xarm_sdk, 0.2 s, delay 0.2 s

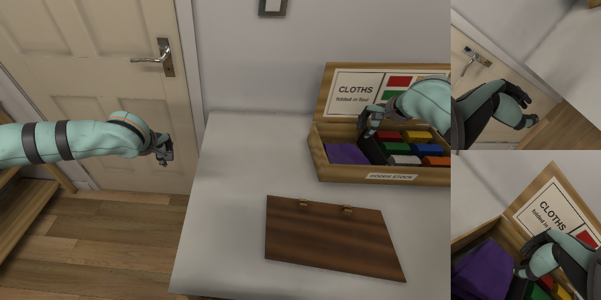R 663 -358 143, -1 0 -100, 100 3 -1, 26, tips 13 20 105, 18 59 106, 3 58 105. L 527 211 123, 0 0 -100, -100 2 0, 22, tips 13 -22 104, 18 -57 105, 3 -56 105. Base. Head 5 38. Camera 158 7 566, 68 7 -73, 9 -100 -1
right.set_servo_cartesian([662.9, -358.1, 142.8, -179.5, 0.0, 91.6])
right.set_gripper_position(271)
right.move_thumb(12.6, 20.1, 104.7)
right.move_index(17.9, 58.6, 105.8)
right.move_middle(3.0, 58.3, 104.7)
left.set_servo_cartesian([527.1, 210.8, 123.1, 179.8, 0.0, -91.0])
left.set_gripper_position(231)
left.move_thumb(12.5, -22.1, 104.3)
left.move_index(18.0, -57.1, 105.0)
left.move_middle(3.4, -56.3, 104.9)
base.move(0.0, 0.0, 0.0)
head.move(5.0, 38.1)

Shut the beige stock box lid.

right.set_servo_cartesian([666.9, -357.5, 153.0, -181.4, -0.1, 91.6])
right.set_gripper_position(355)
right.move_thumb(12.6, 16.1, 104.7)
right.move_index(17.9, 62.6, 105.8)
right.move_middle(3.0, 62.3, 105.7)
left.set_servo_cartesian([527.3, 210.8, 122.9, 179.8, 0.0, -91.0])
left.set_gripper_position(232)
left.move_thumb(12.5, -22.3, 104.3)
left.move_index(18.0, -57.0, 105.0)
left.move_middle(3.4, -56.2, 105.0)
base.move(0.0, -0.1, 0.0)
